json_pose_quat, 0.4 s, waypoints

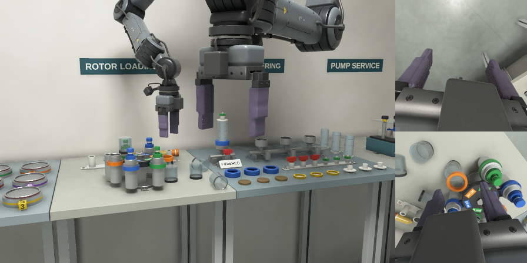R 167 -233 180, 0 -1 -100, 93 36 -1, 63. L 505 294 301, 0 0 -100, 0 -100 0, 94. Base. Camera 957 655 394, -71 -68 -18, -69 72 0
{"right": {"position": [0.167, -0.233, 0.180], "rotation": [0.003, 0.567, 0.824, -0.006], "gripper": 0.063}, "left": {"position": [0.505, 0.294, 0.301], "rotation": [0.000, 1.000, 0.000, 0.000], "gripper": 0.094}, "base": [0.000, 0.000, 0.000]}

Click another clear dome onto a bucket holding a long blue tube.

{"right": {"position": [0.087, -0.219, 0.151], "rotation": [0.002, 0.567, 0.823, -0.002]}}
